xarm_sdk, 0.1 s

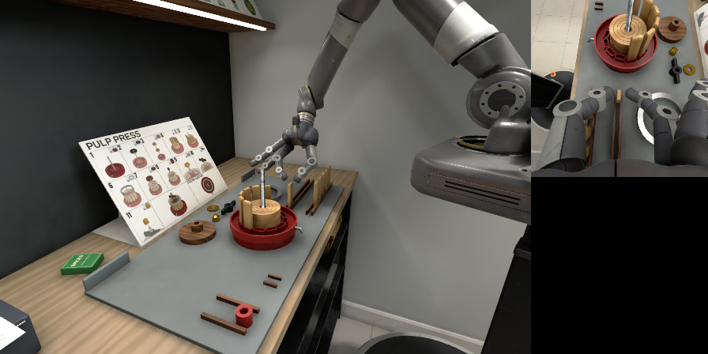R 497 176 121, -27 59 -76, 91 41 0, 19, tips 0 -22 175, 30 122 159, 0 20 178, -30 122 159. Base. Camera -89 778 429, 71 -61 -35, -65 -76 -2
arm.set_servo_cartesian([496.9, 176.0, 121.3, 180.0, -40.2, 114.4])
arm.set_gripper_position(108)
arm.move_thumb(0.0, -22.4, 175.5)
arm.move_index(30.3, 122.4, 159.0)
arm.move_middle(0.0, 20.3, 177.9)
arm.move_ring(-30.3, 122.2, 159.3)
base.move(0.0, 0.0, 0.0)

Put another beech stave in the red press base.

arm.set_servo_cartesian([496.9, 176.1, 108.2, 180.0, -40.2, 114.4])
arm.move_thumb(0.0, -22.0, 175.4)
arm.move_index(30.3, 125.6, 155.9)
arm.move_middle(0.0, 20.4, 177.8)
arm.move_ring(-30.3, 126.0, 155.5)
base.move(-0.1, 0.0, 0.0)
